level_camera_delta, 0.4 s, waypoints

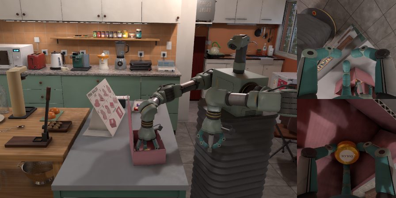R 1 654 1117, -1 100 0, 15 0 -99, 51, tips 0 -33 146, 29 17 146, -29 17 146. L 282 542 968, 0 100 0, -26 0 -97, 23, tips 0 20 133, 17 -10 133, -17 -10 133. Base. Camera 693, 1 31 95, 100 -2 0

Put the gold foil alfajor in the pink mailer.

R500518499500500500485t500514495i481489493m520489493 L500500500500500500501t500501500i501500500m500500500 B500500500
